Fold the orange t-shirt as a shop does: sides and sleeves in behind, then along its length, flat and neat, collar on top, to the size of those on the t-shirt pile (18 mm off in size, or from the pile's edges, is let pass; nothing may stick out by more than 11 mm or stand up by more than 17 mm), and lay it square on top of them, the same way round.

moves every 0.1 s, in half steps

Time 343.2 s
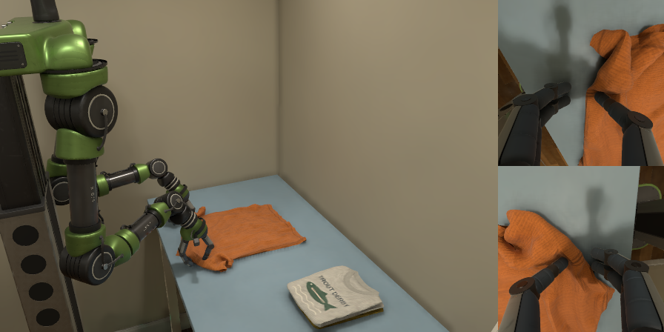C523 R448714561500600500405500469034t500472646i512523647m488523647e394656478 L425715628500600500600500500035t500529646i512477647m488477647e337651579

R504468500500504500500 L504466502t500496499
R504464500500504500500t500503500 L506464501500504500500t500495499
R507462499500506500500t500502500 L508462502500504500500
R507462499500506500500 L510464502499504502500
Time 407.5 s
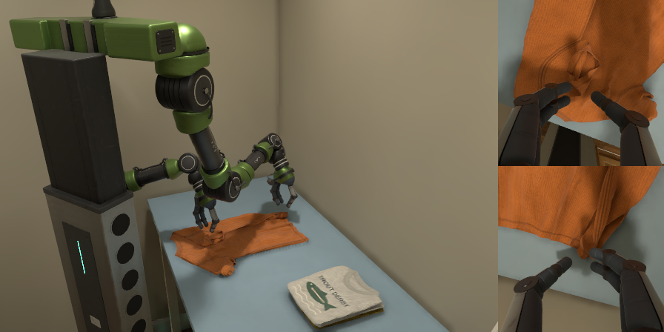C523 R528700633500600500427500568025t500478646i512520647m488521647e473650570 L456700592500600500569500428029t500523646i512478647m488477647e358657599

R489478515 L481480537502494501500
R492488507500496500500 L488488521502496501500
R495494502
hold
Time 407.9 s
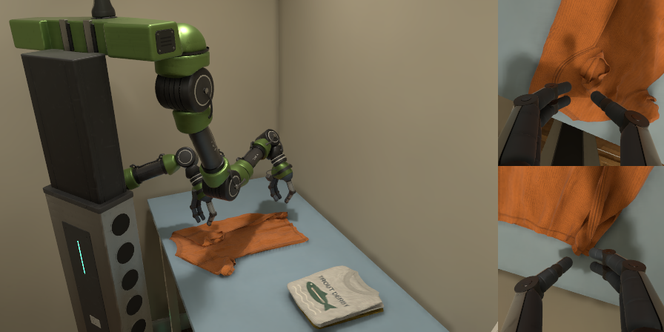C523 R527698635500600500425500566024t500479646i512520647m488520647e473649571 L453698597500600500571500430028t500523646i512478647m488478647e357657599

hold
R491506496501502498500t500497500i500503500m500503500 L499508497500502500500t500501500i500499500m500499500
R480512491501506498500t500496500i500504500m500504500 L500516496500506500500t500502500
R465524486500512500500t500496500 L500530491500510500500
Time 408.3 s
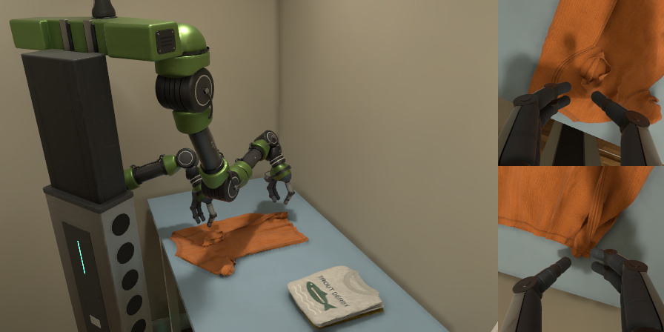C523 R525699634501600500426500567030t500476646i512523647m488523647e472650570 L453699597500600500570500428030t500524646i512477647m488477647e357657599

R455532483500516500500t500497500i500503500m500503500 L501538489500512500500t500501500i500499500m500499500
R456538486500516500500 L499544488500512500500
R464540488500514500500 L500544491500510500500
R479538493500510500500 L499542493
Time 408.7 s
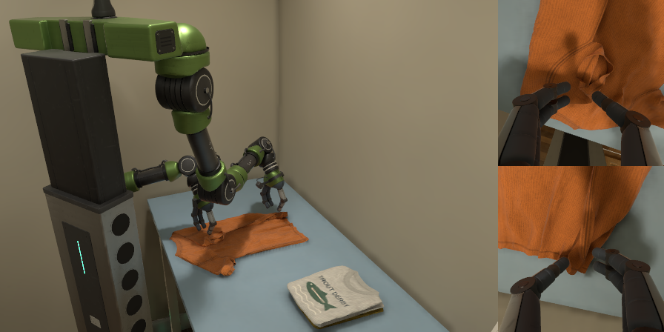C523 R519705632501600500432500573034t500474646i512525647m488525647e469651567 L454706595500600500565500424031t500525646i512476647m488476647e357657599

R489538495500508500500 L500540496
R496536498500506500500 L499536497
R498532499500506500500 L499532497
R500524500 L499524497
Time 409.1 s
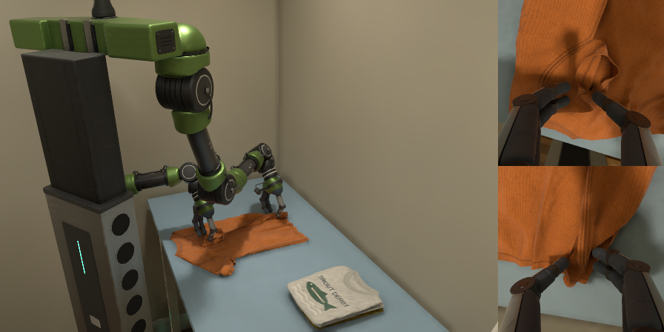C523 R518712632500600500435501576034t500474646i512525647m488525647e469651567 L454713595499600500564500424031t500525646i512476647m488476647e357657599

R498518499 L499516497
R499510497 L498508499
hold
hold
hold
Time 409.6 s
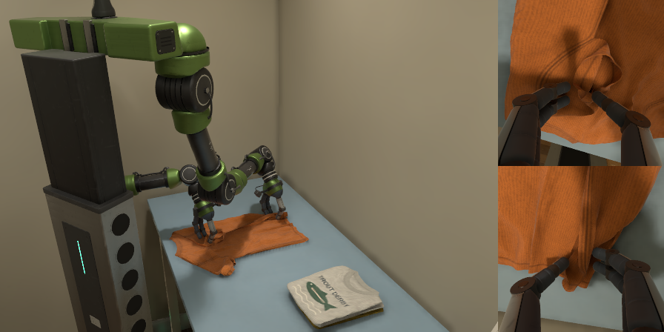C523 R518714632500600500435500576034t500474646i512525647m488525647e469651567 L454714595500600500564500424031t500525646i512476647m488476647e357657599

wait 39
R496500498502502501500t500501500i500499500m500499500 L499500497t500498499i500502499m500502499
R493500497502504501500t500503500i500497500m500497500 Lt500493498i500506499m500505499
R489502495502508501500t500507498i500494498m500495499 L498500495499500497500t500486495i500511497m500511497
R487502494500508500500t500514495i500488496m500489497 Lt500479492i500517495m500516495
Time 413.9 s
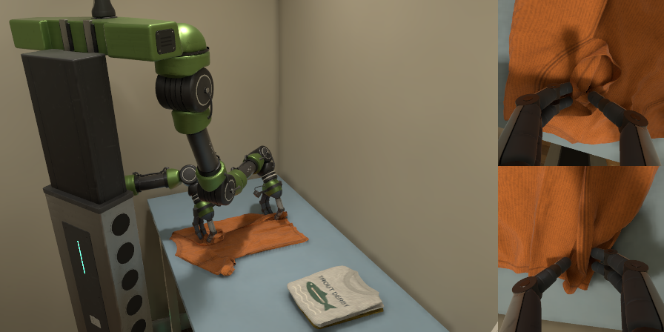C523 R517714631500600501438500578026t500478645i512521646m488522646e469651567 L454715595500600500564500424015t500516643i512484645m488483645e356657599

R489502495500508500500t500521491i500483494m500484494 L498498495t500477489i500519493m500519493
Rt500521491i500483494m500483494 L499498493t500482492i500515494m500515494
R495500496t500515494i500487496m500487496 Lt500491497i500510497m500510497
Rt500508498i500491498m500491498 L501500494i500509498m500509498
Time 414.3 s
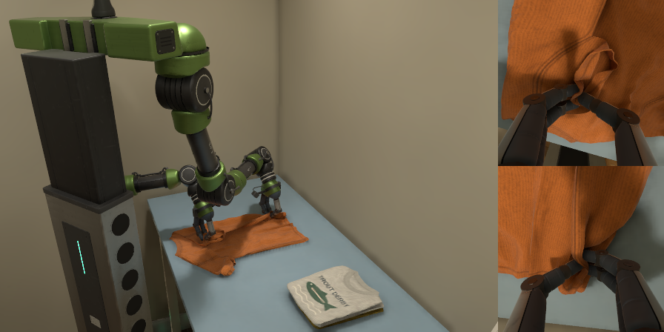C523 R516714631500600500440500580000t500495638i512508642m488510642e468652567 L454714594501600500564499424000t500504638i512492642m488492642e356657599

Ri500493498m500492498 Li500509497
Rt500510496i500490497m500490497 L501500494t500489495i500511495m500511496
Rt500511495i500489496m500489496 Lt500488495i500512495m500512495
Rt500512494i500488495m500488495 L501498494t500487494m500513495
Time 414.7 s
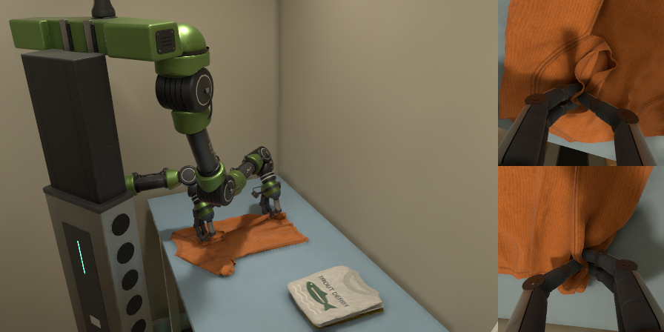C523 R516714631500600501440500580000t500494640i512508644m488509644e468652566 L454714593501600500564499424000t500504640i512493644m488492644e356657599

Rt500515493i500486494m500486494 Lt500486493i500514494m500514494
Rt500515492m500486494 L502498496t500485492i500515493m500515493
Ri500485494m500485494 L502500496
Rt500516491i500485493 L502500496m500516493
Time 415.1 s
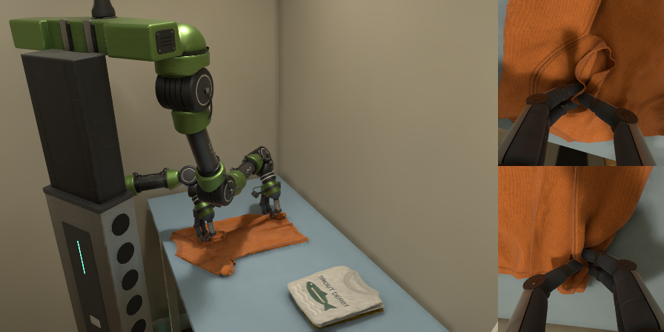C523 R516714631500600500440500580000t500495640i512507644m488508644e468652566 L454714593501600500564499424000t500504640i512494644m488492644e356657599

Li500515493
Ri500484493m500485493
Lt500484491
Rt500517491 Lm500516492
Ri500484492m500484493 Lt500483491i500515492
hold
hold
Rm500484492 Li500516492
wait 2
R499496497 L499498497m500517492
R501492498 L499496497
R500486500500498500500 L498492495
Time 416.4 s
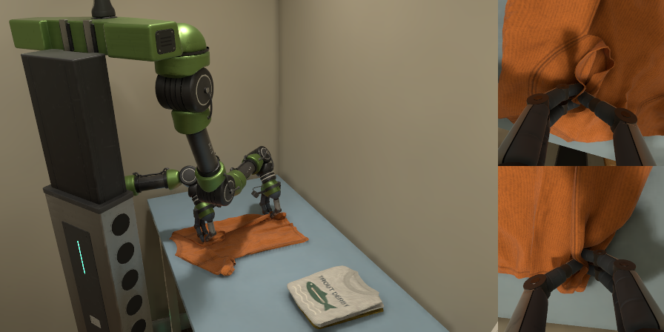C523 R516714631500600501440500580000t500494641i512507645m488508644e468652566 L454714592501600500564499424000t500504641i512494644m488493645e357657599

R498480504500496500500 L499488493
R497474507 L498486490501500503500t500483490
R495470511500494500500 L498484490
R495470515 L499486488
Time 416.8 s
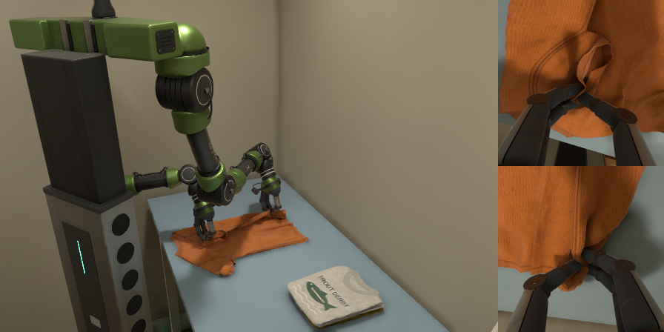C523 R515710632500600501438500578000t500495641i512507645m488508644e468652567 L454712591500600500564500424000t500504641i512494644m488493645e357657599

R494472517500494500500 L499488488
R493474519 L499492488
R492476523500496500500 L499494488
R490476526500496500500 L498496486
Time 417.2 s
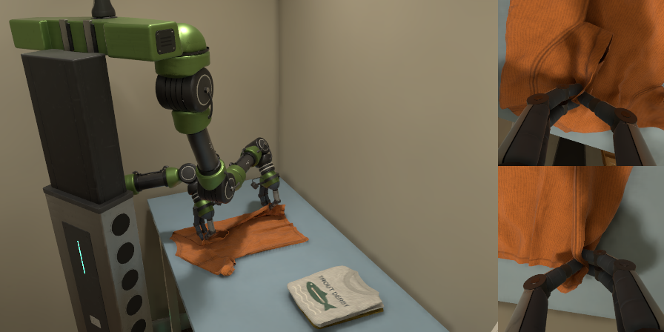C523 R515706635500600500436500577000t500495641i512507645m488508644e469651569 L454711589500600500564500424000t500504641i512494644m488493645e357657599

R488478530 L498498486
R486480535500496500500 L498500486
R486482540500496500500 L498500486
R484484543 L496500485
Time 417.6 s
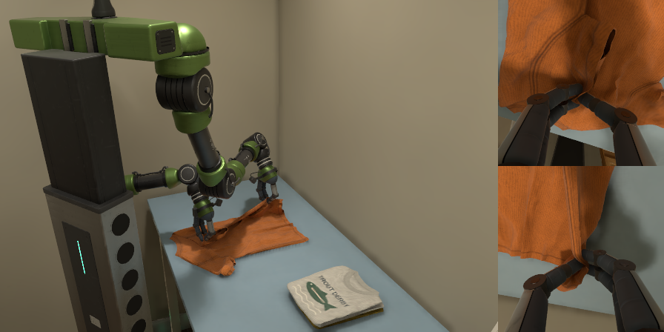C523 R513703641500600500434500575000t500495641i512507645m488508644e469649574 L454711587500600500564500424000t500504641i512494644m488493645e357657599

R484484543500498500500 L496500485
R488488536500498500500 L497498488
R490492526
L498500495
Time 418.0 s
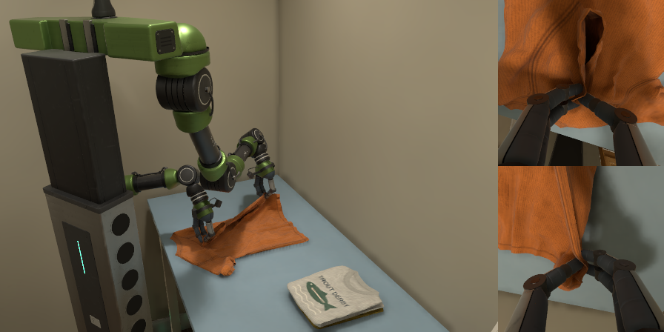C523 R511701648500600500433500574000t500495641i512507645m488508644e470646579 L454710585500600500564500424000t500504641i512494644m488493645e356657600

R497496505
L497500497
hold
R500498500
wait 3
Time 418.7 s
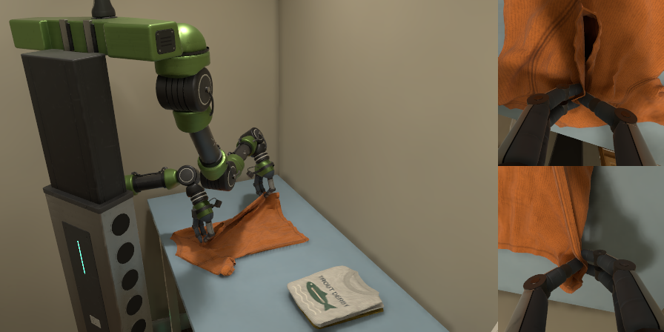C523 R510701648500600500433500574000t500495641i512507645m488508644e470646580 L454710585500600500564500424000t500504641i512494644m488493645e356657600

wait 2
R499500502
R498500504 L500500500
R496504509500498500500 L501500503
R494506513 L502500505
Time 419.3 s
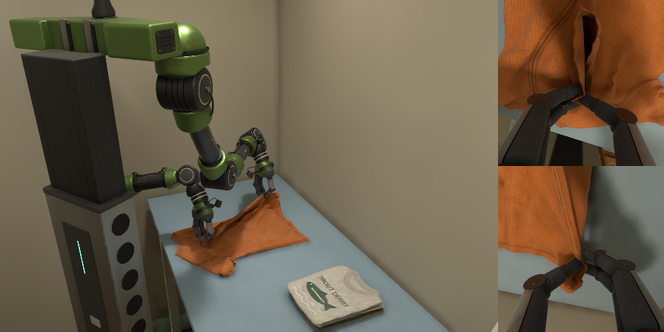C523 R510701649500600500433500574000t500495641i512507645m488508644e470645581 L454711586500600500564500424000t500504641i512494644m488493645e356657600

R492510516500496500500 L501500507
R492512518 L502500510
R492514518500496500500 L502500510
R492514518 L502500510
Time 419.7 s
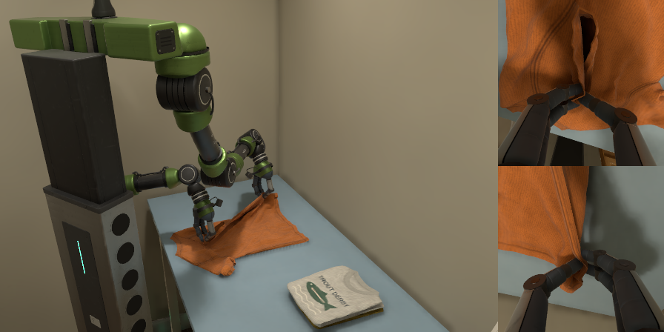C523 R509704653500600500431500573000t500495641i512507645m488508644e470644583 L455711587500600500564500424000t500504641i512494644m488493645e357657599

R493514515500496500500 L501500507
R495510511 L501500507
R497506505
R500502500
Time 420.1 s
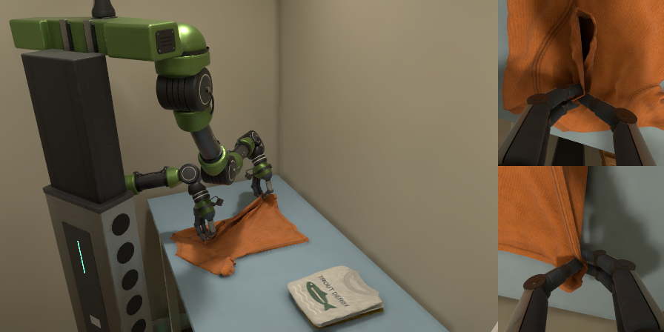C523 R508706655500600500430500572000t500495641i512507645m488508644e470643585 L455711589500600500564500424000t500504641i512494644m488493645e358657599

R503500493
R505498485500502500500 L499500497
R508496477 L499502497
R511496472500504500500 L497502497
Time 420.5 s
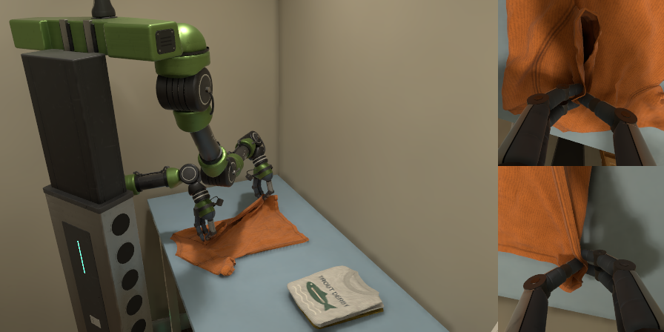C523 R509705652500600500431500572000t500495641i512507645m488508644e470644584 L455711589500600500564500424000t500504641i512494644m488493645e358657599

R512496470 L497502497
R511496467500504500500 L497502497
R510498469 L498502495
R509500471500504500500 L498504495
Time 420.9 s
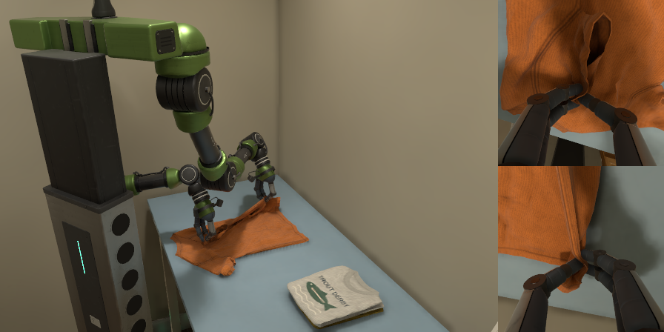C523 R511705647500600500432500574000t500495641i512507645m488508644e470646579 L455711588500600500564500424000t500504641i512494644m488493645e357657599

R509502476500504500500
R508506477500504500500 L497504497
R509512476500504500500
R508514477500504500500 L497504497
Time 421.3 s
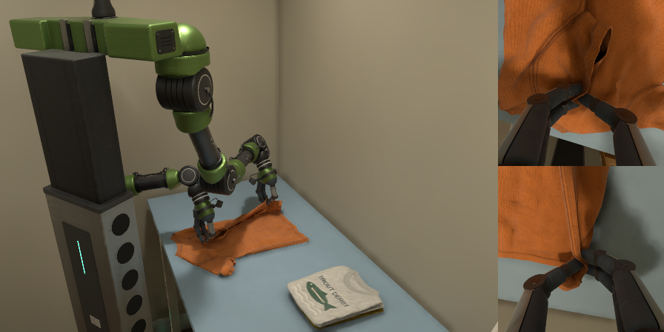C523 R513707643500600500434500575000t500495641i512507645m488508644e470648576 L455712588500600500564500424000t500504641i512494644m488493645e357657599

R508518477501506498500 L498504495
R508520477 L498504495
R506522478498506499500 L498504495
R507522481
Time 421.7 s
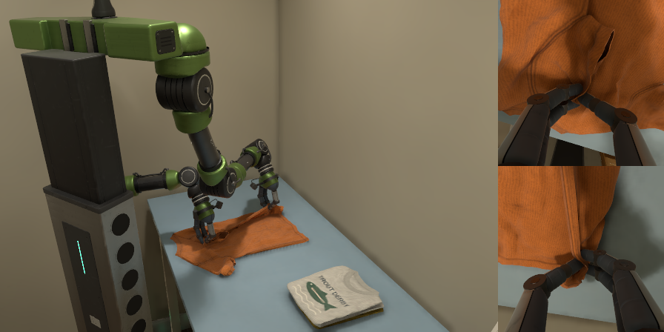C523 R514710640500600500437500577000t500495641i512507645m488508644e470649574 L454713587500600500564500424000t500504641i512494644m488493645e357657599

R505518485500504500500 L497502497
R504516486 L497502497
R502510490
R501506494500502500500
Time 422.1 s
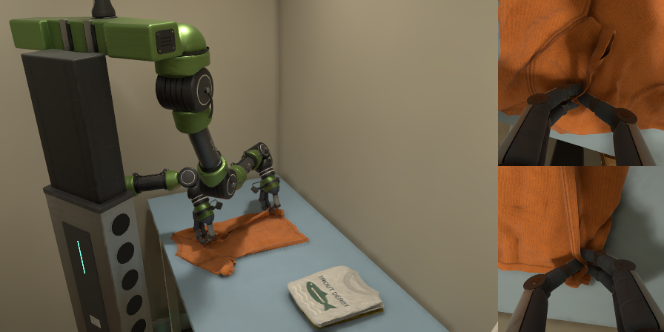C523 R515713638500600500438500578000t500495641i512507645m488508644e470649573 L454713587500600500564500424000t500504641i512494644m488493645e357657600

hold
hold
hold
L499500497501500498500
R501500498t500511495i500490495m500490495 Lt500490495i500510496m500511495
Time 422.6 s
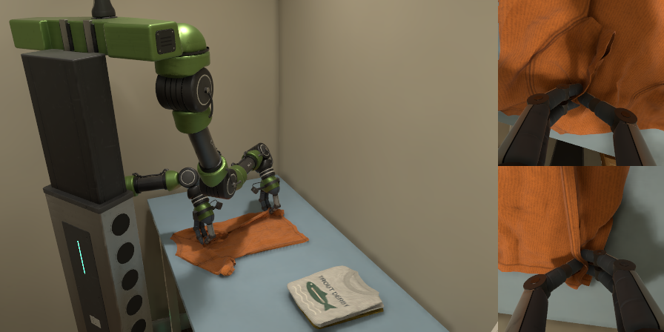C523 R515713638500600500438500579000t500495641i512507645m488508644e470649573 L454713587500600500564500424000t500504641i512494644m488493645e357657600

R502500496t500497501i500502500m500501500 L500500496t500504501i500497500m500499499
R503498495t500489504i500509502m500508502 L502500496t500512504i500491502m500493501
R503498495t500482505i500515502m500514502 L503500495t500519505i500484502m500485502
R503498493t500487504i500510502m500510502 L503500493t500513504i500490502m500490502
